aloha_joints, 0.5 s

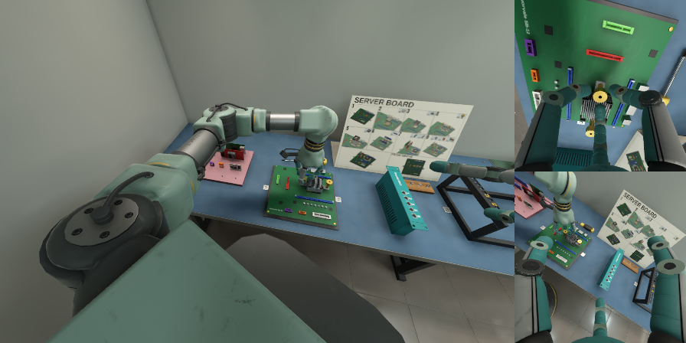R joints 78 47 -36 135 -133 106 -76, 456 -131 372, 60 54 -60, 60 -79 -11, 142, tips 0 -82 147, 71 41 147, -71 41 147. L joints 77 33 -80 93 117 -114 -16, 529 165 72, 0 -1 -100, 38 92 -1, 31, tips 0 23 147, 20 -12 147, -20 -12 147. Torso joints 363. Base. Head 38 48. Camera 88 48 576, 52 41 -75, 61 -79 0
[1.347, 0.573, -1.398, 1.623, 2.043, -1.986, -0.281, 0.22, 0.000, 0.023, 0.147, 0.020, -0.012, 0.147, -0.020, -0.012, 0.147, 1.367, 0.825, -0.625, 2.362, -2.322, 1.858, -1.334, 1.00, 0.000, -0.082, 0.147, 0.071, 0.041, 0.147, -0.071, 0.041, 0.147, 0.363, 0.000, 0.000, 0.000, 0.659, 0.841]

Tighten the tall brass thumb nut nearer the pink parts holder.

[1.333, 0.572, -1.396, 1.620, 2.027, -1.977, -0.290, 0.16, 0.000, 0.019, 0.147, 0.016, -0.009, 0.147, -0.016, -0.010, 0.147, 1.367, 0.825, -0.625, 2.363, -2.322, 1.858, -1.334, 1.00, 0.000, -0.082, 0.147, 0.071, 0.041, 0.147, -0.071, 0.041, 0.147, 0.363, 0.000, 0.000, 0.000, 0.659, 0.840]
